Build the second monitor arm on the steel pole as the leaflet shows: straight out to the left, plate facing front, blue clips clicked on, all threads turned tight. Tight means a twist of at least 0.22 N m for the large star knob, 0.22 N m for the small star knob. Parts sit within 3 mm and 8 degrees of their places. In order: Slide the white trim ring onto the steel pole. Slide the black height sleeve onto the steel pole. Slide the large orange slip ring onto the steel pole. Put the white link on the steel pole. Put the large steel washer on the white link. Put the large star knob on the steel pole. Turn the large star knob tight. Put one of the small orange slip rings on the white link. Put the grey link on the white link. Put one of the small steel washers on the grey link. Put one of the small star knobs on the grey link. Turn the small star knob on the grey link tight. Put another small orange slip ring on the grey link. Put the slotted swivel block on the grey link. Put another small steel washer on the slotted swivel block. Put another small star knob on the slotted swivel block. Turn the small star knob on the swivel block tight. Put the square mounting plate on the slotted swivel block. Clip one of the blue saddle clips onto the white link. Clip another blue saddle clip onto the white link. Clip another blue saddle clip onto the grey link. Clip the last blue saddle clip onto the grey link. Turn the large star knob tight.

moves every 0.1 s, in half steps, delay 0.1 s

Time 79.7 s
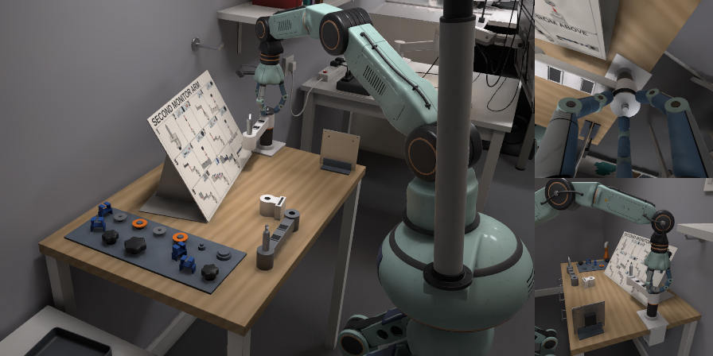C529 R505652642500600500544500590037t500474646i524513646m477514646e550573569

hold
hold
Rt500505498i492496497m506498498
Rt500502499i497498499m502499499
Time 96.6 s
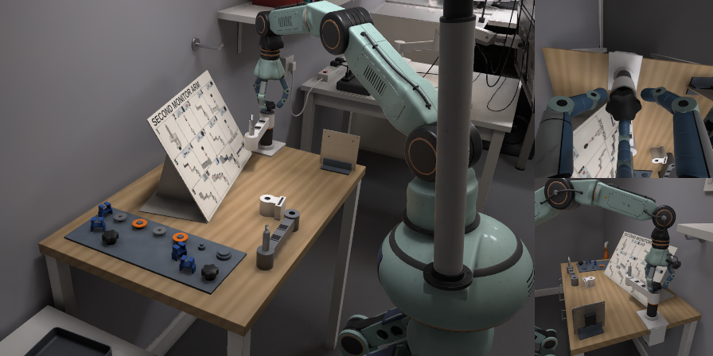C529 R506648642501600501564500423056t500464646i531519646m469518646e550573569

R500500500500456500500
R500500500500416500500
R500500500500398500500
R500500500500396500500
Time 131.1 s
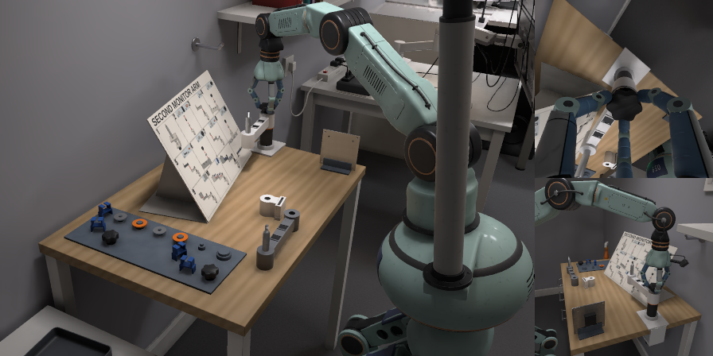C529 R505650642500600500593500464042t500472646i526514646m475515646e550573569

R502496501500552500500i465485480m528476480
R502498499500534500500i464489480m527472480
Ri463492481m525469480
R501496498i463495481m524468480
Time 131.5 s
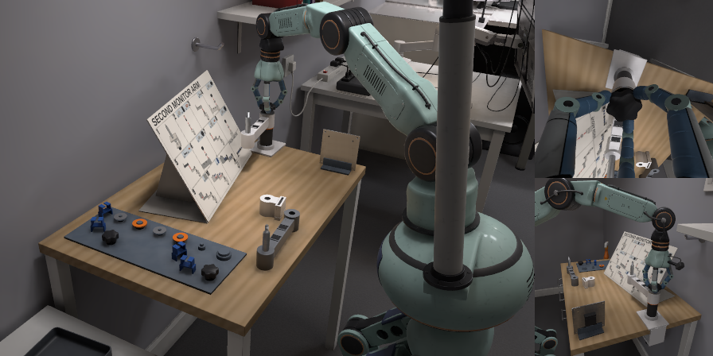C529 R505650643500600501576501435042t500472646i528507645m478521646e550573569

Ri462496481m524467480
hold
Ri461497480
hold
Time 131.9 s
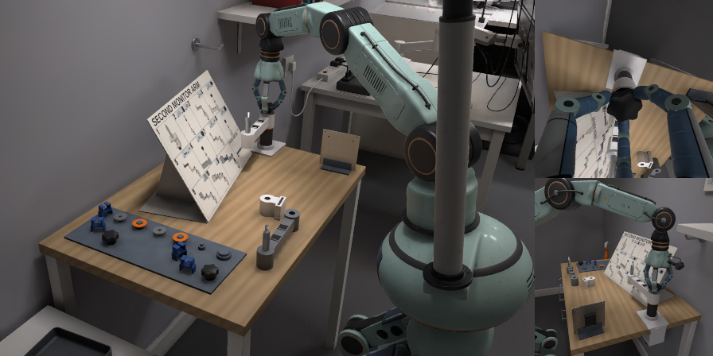C529 R505650643500600501576501435041t500472646i528508645m474514646e550573569

Ri460498480m529475480
R501496498501506498500
R501496498501514498500
R501496498500522500500i459499480m528474480
R502496499500518500500
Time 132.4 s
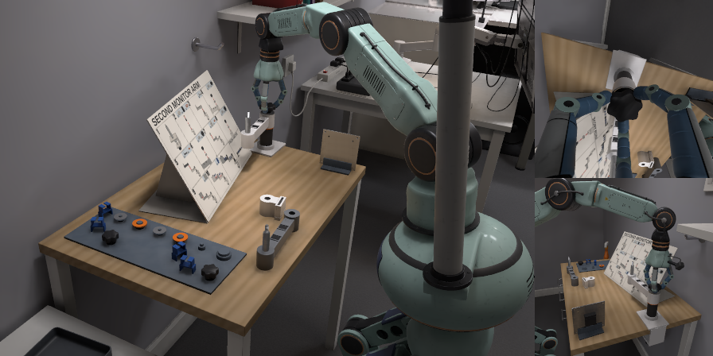C529 R505650643500600501573500431041t500473646i528508645m474515646e550573569

Rt501525488i458501479m528472479
R501498496
hold
Rt501525488i458502479
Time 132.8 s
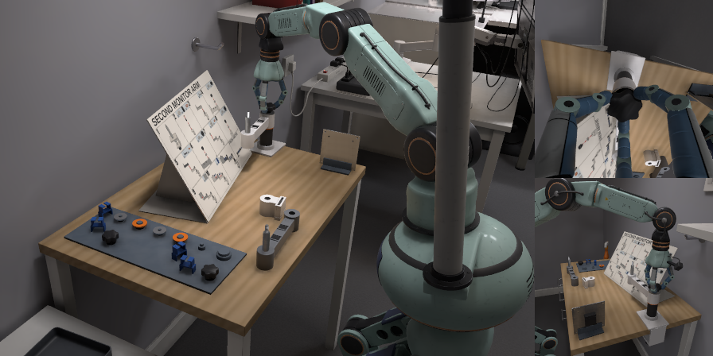C529 R505650643500600500570500429042t500473646i528509646m474515646e550573569

Rt501526487i464492480m529472478
Rt501527487i465489480
hold
Ri466487480m528473479
hold
Ri467486480
hold
Rt500521491i475488487m525483486
Rt500507498i490496497m508492497
Rt500499500i500501500m499500500
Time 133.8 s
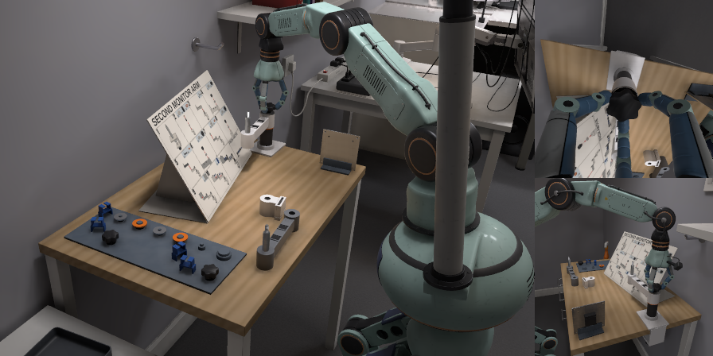C529 R505650643500600501570500429042t500472646i523519646m474515646e550573569

Rt500497500i501502500m497501500
Rt500496500i503503500m495502500
Rt500494500i506502500m494503500
Rt500494500i507500500m496502500
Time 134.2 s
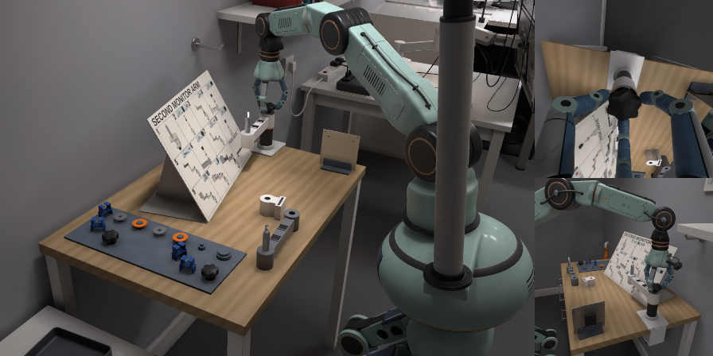C529 R505650642500600501569500427049t500468646i525520646m472516646e550573569

Rt500497500i505498500
hold
hold
R499480496t500505500i497497500m504498500
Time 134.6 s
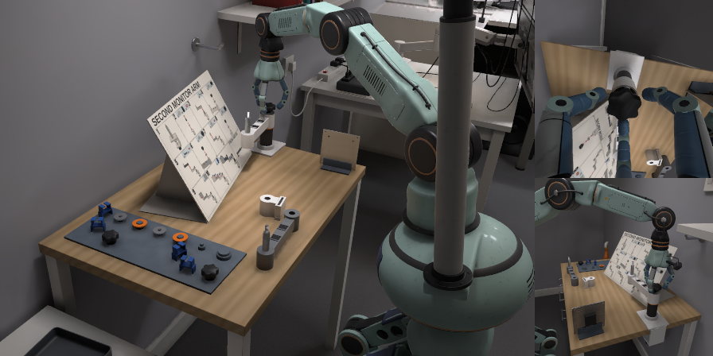C529 R505650642500600501568500427058t500463647i532519646m468518646e550573569

R497462489500496500500
R490456464500490500500t500505500i496498500
R481458438500484500500t500501500i499500500m501500500
R475460415500480500500t500506498i493496498m507496498
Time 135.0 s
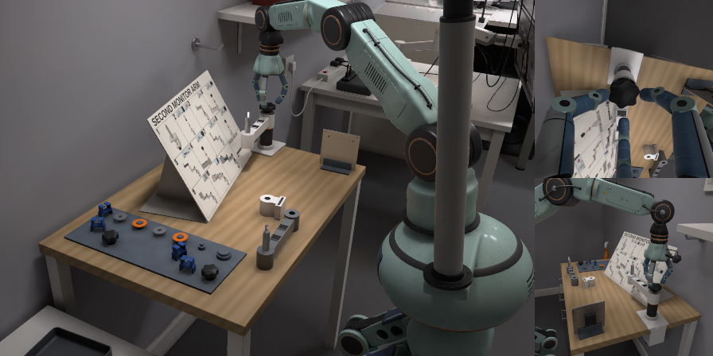C529 R505643639500600501571500430050t500468647i529517646m471517646e550568566

R472464404500476500500t500501500i498499500m502499500
R470470399498476499500t500506498i493496498m507496498
R466478396498476499500t500498501i502501501m498501501
R465492394498474499500i502501501m498501501
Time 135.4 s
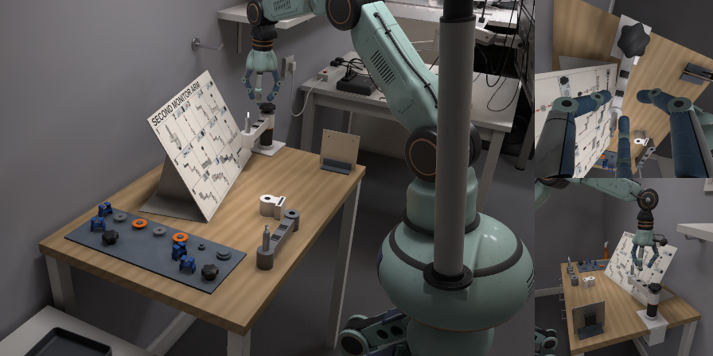C529 R499636619500600501582501442041t500471646i525515645m475515645e551553552

R465504394498474499500
R466514398498476499500
R468522398500476500500
R470528397500476500500
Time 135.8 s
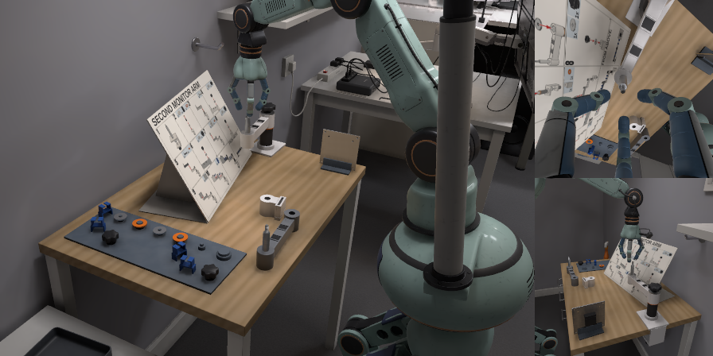C529 R490637593500600501592500461045t500469647i526515646m474515646e550544537

R471530395498476499500
R475528396498476501500
R479526396498476501500
R482524394498476499500
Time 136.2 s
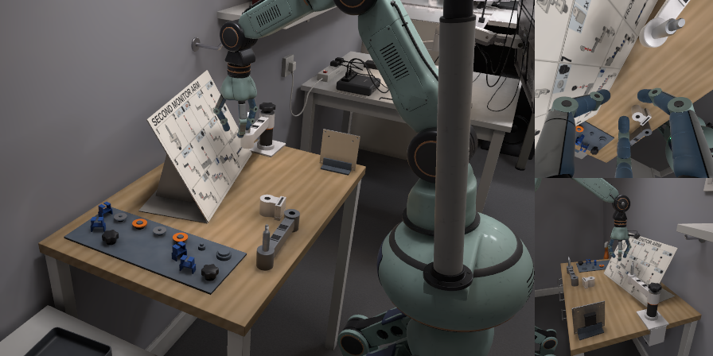C529 R484643570500600501598500479045t500469647i526515646m474515646e550540528

R480522394498476499500
R477520395500476500500
R473522394500474500500
R466524396498476501500
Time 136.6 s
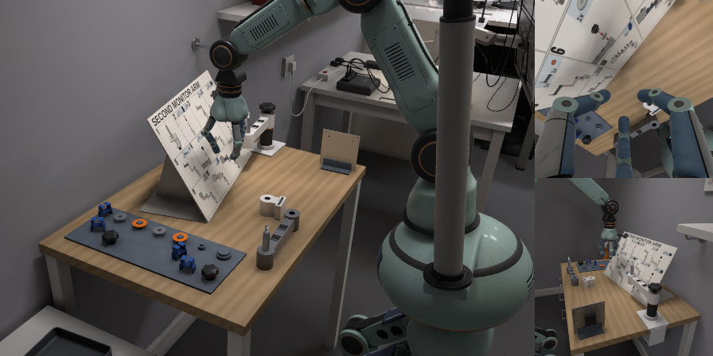C529 R480648546500600501600500498045t500469647i526515646m474515646e548539520

R459526400498476501500
R453528407498476499500
R444532408498476499500
R440538415498476501500
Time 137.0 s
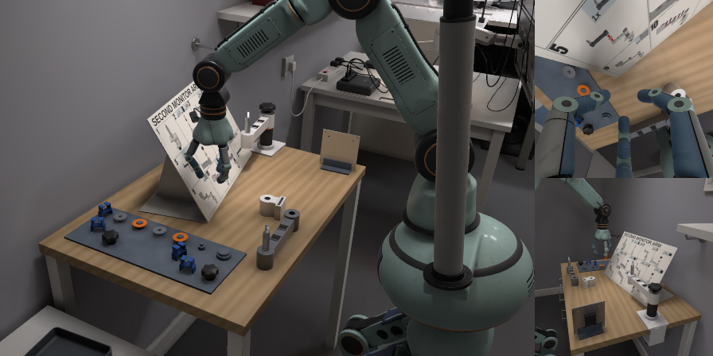C529 R472653527500600501599500514045t500469647i527515646m474515646e542542515

R440546422499476502500
R447560434499476502500
R455570447499478502500
R471564471498484501500
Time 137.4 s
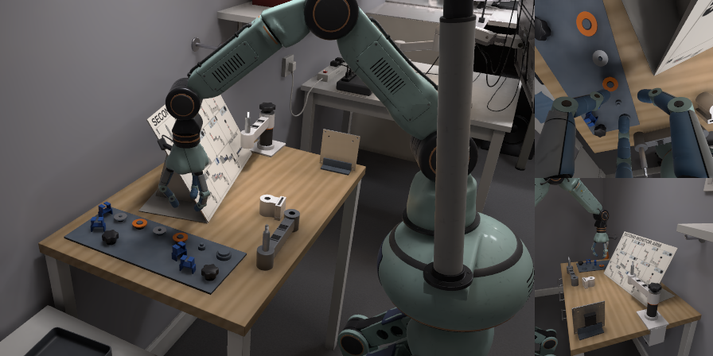C529 R459663510500600501595500532045t500469647i527515646m474515646e530551509

R489554488498488501500
R499538498499494502500
R500524500
hold
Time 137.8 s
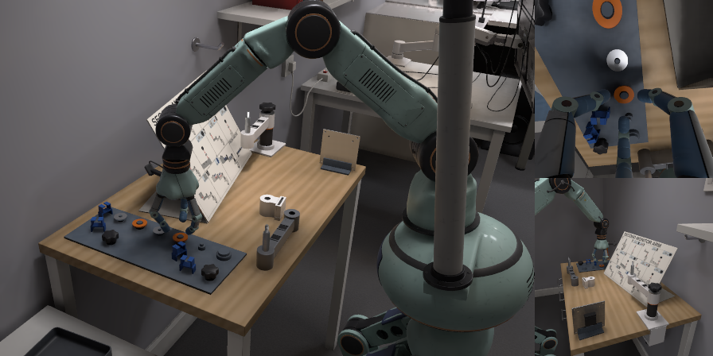C529 R455675506500600500591500541045t500469647i527515646m473515646e524559508

hold
hold
hold
hold
R502510501
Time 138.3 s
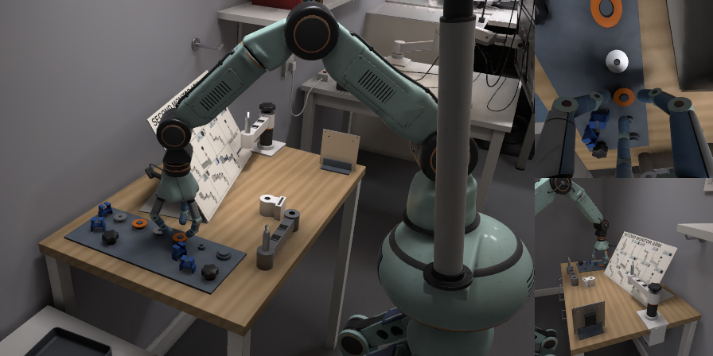C529 R455676506499600500591500541045t500469647i527515646m473515646e523560508

R502520501
R502524501
R500520500
R500516500
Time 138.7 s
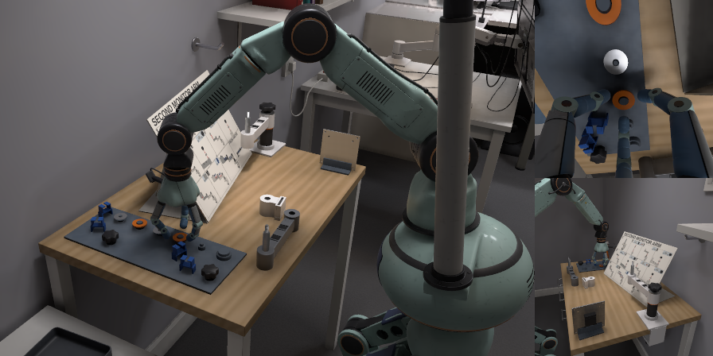C529 R456680506499600500591500541045t500469647i527515646m473515646e522561508

R500512500
hold
R500502500
Rt500505500i496498500m504498500
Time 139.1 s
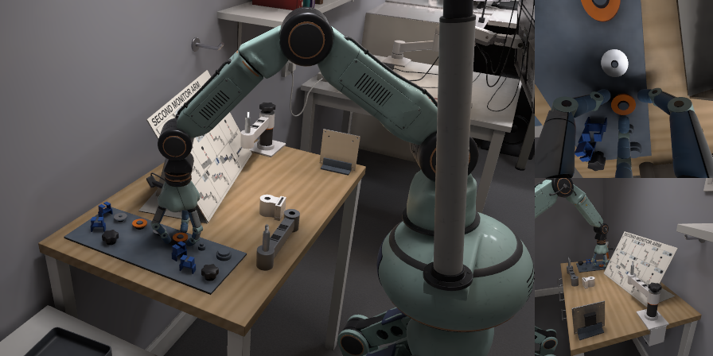C529 R456682506500600500591500541045t500469647i527515646m473515646e521563508

hold
Rt500505500i496498500m504498500
Rt500505500i496498500m504498500
Rt500505500i496498500m504498500
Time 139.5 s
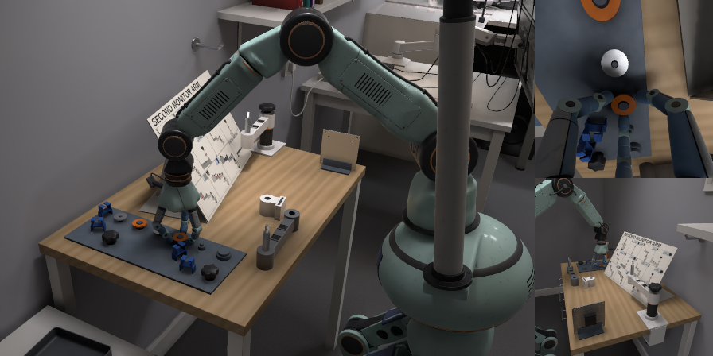C529 R456682506499600500591500541037t500474647i523514646m477514646e521563508

Rt500505500i496497500m504498500
Rt500499500i496497500m499500500
Rt500504498i496497498m504497498
Rt500508497i492495496m509495496
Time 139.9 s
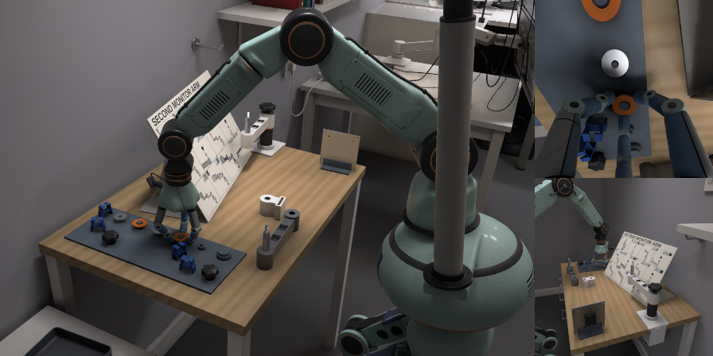C529 R456682506499600500591500541032t500476647i520512647m478513647e521563508

hold
hold
Rt500507497
Ri492495496
hold
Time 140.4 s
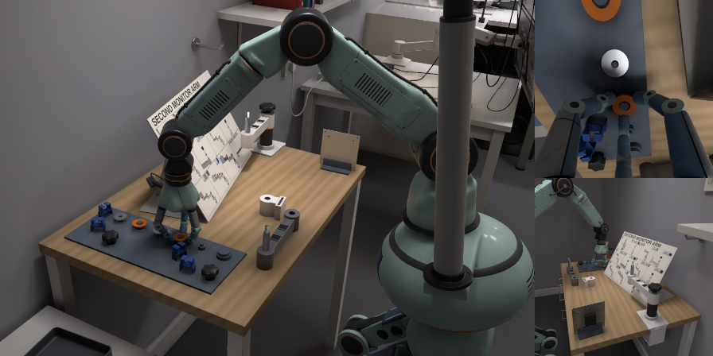C529 R456682506499600500591500541030t500478647i520512646m480512646e521563508

hold
R501480502
R507458506
R521440519
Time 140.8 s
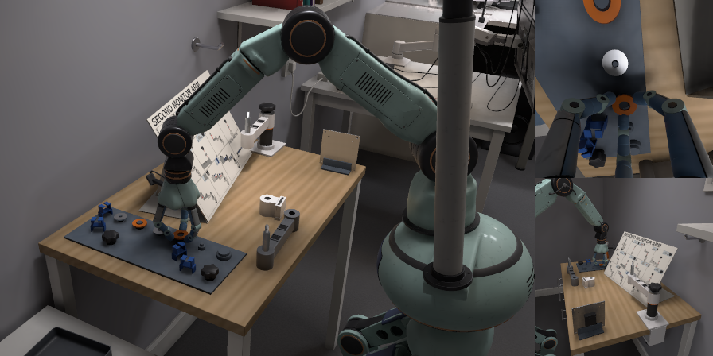C529 R456679506499600500591501541030t500478646i520512646m480512646e522562508

R535428531
R541422544
R545422553t500508497i491495496m509495496
R544428563t500509497i489494496m511494496
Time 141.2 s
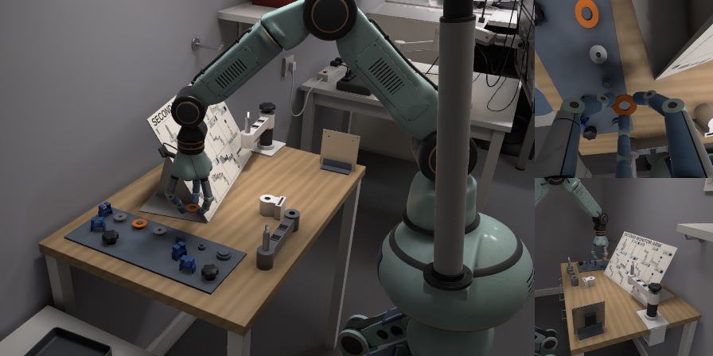C529 R464664514499600500591501541030t500478646i520512646m480512646e531550510

R539436572t500510496i488493495m512494495
R534444583t500509496
R527452590i488492494
R522456594
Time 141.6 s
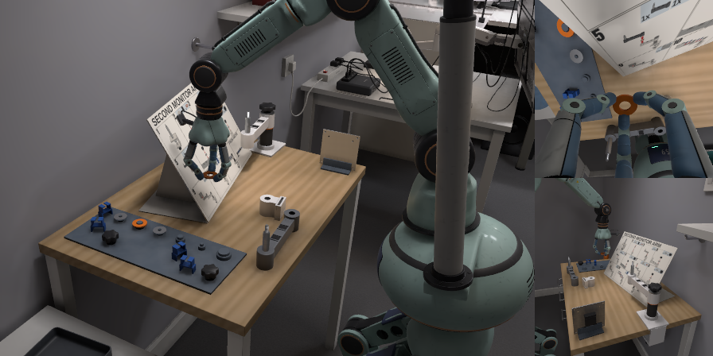C529 R472650531499600500591501541029t500479646i520512646m480512646e543542516

R519456591t500507497i489493495m510495496
R521454592t500509497i488493494m512494495
R522454594t500508497i489493495m510495496
R526464595t500507497i490494495m509495496
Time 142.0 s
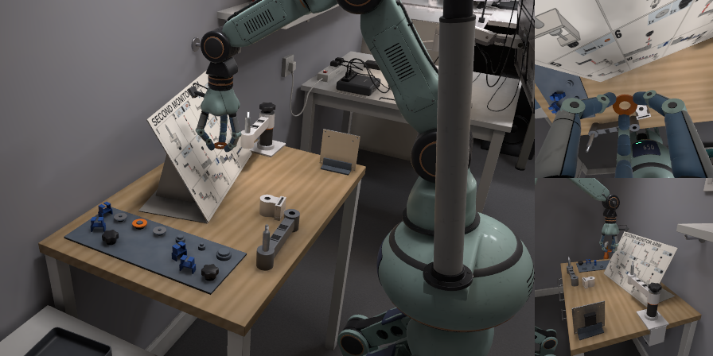C529 R477640551499600500591501541029t500479646i520512646m480512646e548539521

R528474596t500508497i489493495m511495496
R529482598t500509496i488493494m512494495
R530486603t500507497i490494495m510495496
R530490603i491495496m509496496
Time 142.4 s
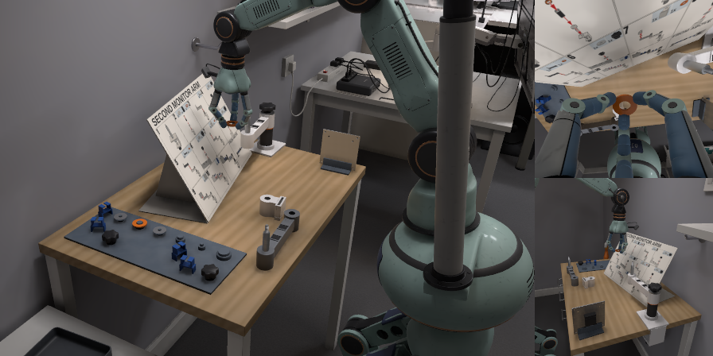C529 R483635572499600500591501541029t500479646i520512646m480512646e550540528

R528492602t500506498m508496497
R527494598t500507497i490494496m509496496
R526498587i491495496
R520504566t500506498m508496497
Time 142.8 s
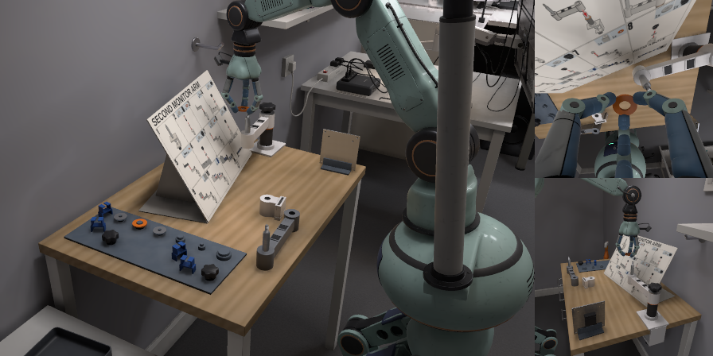C529 R489633594500600500591500541029t500478646i520512646m480512646e550544538

R513512541
R506516521
R501516504
R500510500
